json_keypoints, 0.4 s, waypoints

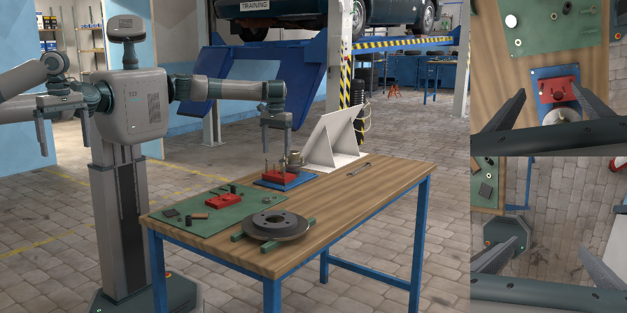R 324 -455 297, 0 0 -100, 0 -100 0, 128. L 546 329 148, 0 0 -100, -100 0 0, 98. Base. Camera 1610 -1095 621, -65 71 -27, 75 67 -3
{"right": {"points": [324.1, -454.9, 417.4, 324.1, -381.0, 297.4, 324.2, -529.0, 297.4]}, "left": {"points": [545.2, 329.3, 268.3, 486.9, 329.0, 148.1, 604.5, 329.4, 148.6]}, "base": [0.0, 0.0, 0.000]}

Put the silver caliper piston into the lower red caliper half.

{"right": {"points": [325.4, -456.4, 416.8, 325.2, -382.3, 296.8, 325.3, -530.3, 296.7]}, "left": {"points": [601.4, 207.7, 233.4, 570.6, 207.9, 113.3, 632.9, 208.5, 113.5]}, "base": [0.1, 0.1, 0.000]}
